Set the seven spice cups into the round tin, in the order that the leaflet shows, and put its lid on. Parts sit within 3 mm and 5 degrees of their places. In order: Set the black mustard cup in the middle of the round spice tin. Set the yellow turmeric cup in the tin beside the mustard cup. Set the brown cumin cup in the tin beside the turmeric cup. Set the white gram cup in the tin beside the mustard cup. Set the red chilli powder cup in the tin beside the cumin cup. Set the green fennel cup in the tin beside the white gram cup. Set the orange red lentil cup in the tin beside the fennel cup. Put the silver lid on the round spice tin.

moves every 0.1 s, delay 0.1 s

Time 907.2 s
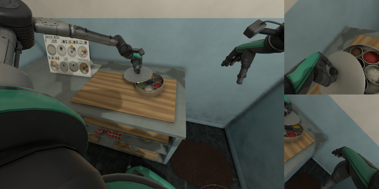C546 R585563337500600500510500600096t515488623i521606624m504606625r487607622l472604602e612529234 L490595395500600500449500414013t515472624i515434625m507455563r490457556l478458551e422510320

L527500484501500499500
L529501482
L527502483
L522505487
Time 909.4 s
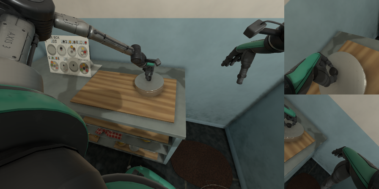C546 R585563337500600500510500600096t515488623i521606624m504606625r487607622l472604602e612529234 L507602385501600500449501414015t514474624i515432626m507455563r490457556l478458551e434508324

L500489500t500503500i500497500
L499481499t500508500i500492500m500501504r500502504l501502502
L497473500t501513500i500487500m500501506r500501504l500501503
L489466500t501517500i500483500m500500507r500502507l501502506
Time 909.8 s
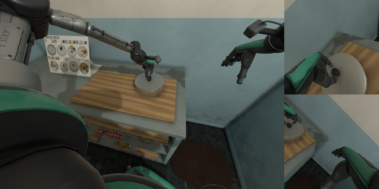C546 R585563337500600500510500600096t515488623i521606624m504606625r487607622l472604602e612529234 L507596385501600501449501414023t514479624i515426626m507456565r490458558l478459552e432505321

L479463500t501518500i500482500m500500506
L467467500t500513500m500500505r500500503l500500503
L459475500m500500504r500500502l500500502
L460483500r500500502l500500502
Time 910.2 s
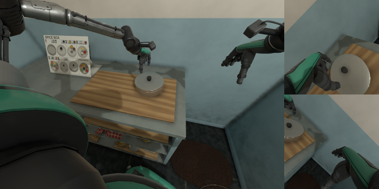C546 R585563337500600500510500600096t515488623i521606624m504606625r487607622l472604602e612529234 L498582385501600501449501414051t515498625i515407626m507456572r490459563l479460557e421503317

L465489500t500501500
L475493501r500500502
L484496500
L492498500
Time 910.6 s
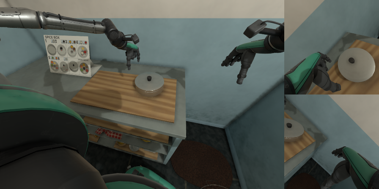C546 R585563337500600500510500600096t515488623i521606624m504606625r487607622l472604602e612529234 L483577385501600501449501414055t515501625i515406626m507456574r490459565l478461559e408507310

hold
hold
hold
hold
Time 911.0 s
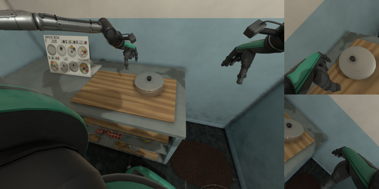C546 R585563337500600500510500600096t515488623i521606624m504606625r487607622l472604602e612529234 L481576385500600501449501414055t515501625i515406626m507456574r490459566l478460559e406508309

hold
hold
hold
hold
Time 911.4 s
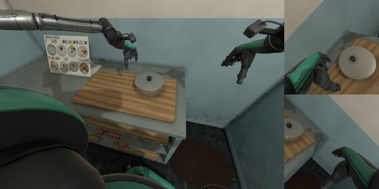C546 R585563337500600500510500600096t515488623i521606624m504606625r487607622l472604602e612529234 L481576385500600501450501414055t515501625i515406626m507456574r490459566l478460559e406508309

hold
hold
hold
hold
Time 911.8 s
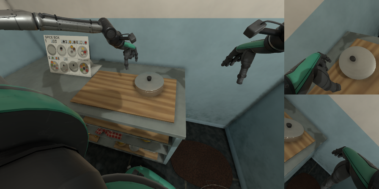C546 R585563337500600500510500600096t515488623i521606624m504606625r487607622l472604602e612529234 L481576385500600501450501414055t515501625i515406626m507456574r490459566l478460559e406508309

done
